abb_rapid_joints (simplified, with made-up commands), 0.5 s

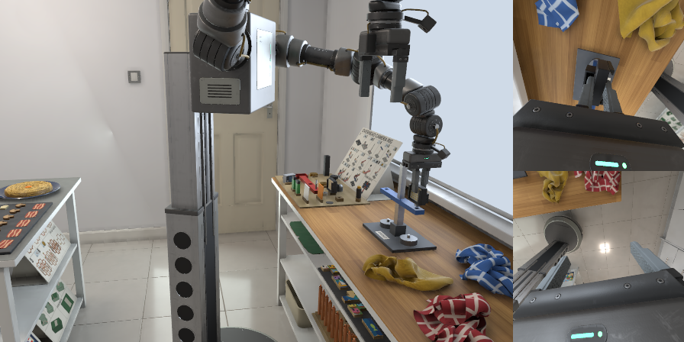R joints -28 138 27 110 -64 34 113, 460 -422 557, 0 0 -100, 48 -88 0, 110. L joints 84 -5 -124 44 -61 18 -101, 629 83 217, 0 0 -100, -92 -40 0, 17. Torso joints 930. Base. Camera 420 -1325 629, -22 94 -26, 97 23 0
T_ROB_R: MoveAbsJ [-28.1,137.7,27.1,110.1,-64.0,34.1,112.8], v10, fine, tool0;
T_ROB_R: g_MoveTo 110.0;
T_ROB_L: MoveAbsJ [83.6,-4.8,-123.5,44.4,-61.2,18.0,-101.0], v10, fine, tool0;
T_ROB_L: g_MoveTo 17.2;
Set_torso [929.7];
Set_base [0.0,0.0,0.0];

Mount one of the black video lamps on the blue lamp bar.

T_ROB_R: MoveAbsJ [-28.1,137.8,27.2,110.1,-64.0,34.2,112.8], v10, fine, tool0;
T_ROB_L: MoveAbsJ [81.5,-6.0,-125.1,41.0,-59.7,18.8,-101.9], v40, fine, tool0;
T_ROB_L: g_MoveTo 0.5;
